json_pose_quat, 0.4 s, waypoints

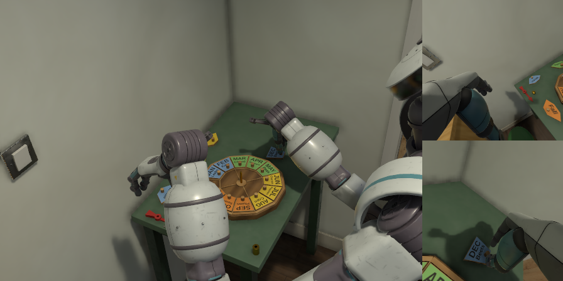R 589 -441 52, 1 0 -100, 12 -99 0, 10, tips 21 37 153, 23 79 155, 9 54 93. L 673 188 315, 0 0 -100, -100 0 0, 119, tips 21 14 152, 30 -130 154, 6 -130 154. Base. Camera 45 871 1205, 43 -66 -62, -86 -50 -8
{"right": {"position": [0.589, -0.441, 0.052], "rotation": [0.002, -0.998, -0.061, -0.003], "gripper": 0.010, "thumb": [0.021, 0.037, 0.153], "index": [0.023, 0.079, 0.155], "middle": [0.009, 0.054, 0.093]}, "left": {"position": [0.673, 0.188, 0.315], "rotation": [0.000, -0.707, 0.707, 0.000], "gripper": 0.119, "thumb": [0.021, 0.014, 0.152], "index": [0.030, -0.130, 0.154], "middle": [0.006, -0.130, 0.154]}, "base": [0.000, 0.000, 0.000]}

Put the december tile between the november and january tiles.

{"right": {"position": [0.591, -0.440, 0.043], "rotation": [-0.002, -0.998, -0.061, -0.003], "gripper": 0.009, "index": [0.023, 0.078, 0.155], "middle": [0.008, 0.054, 0.092]}, "left": {"position": [0.674, 0.188, 0.315]}}
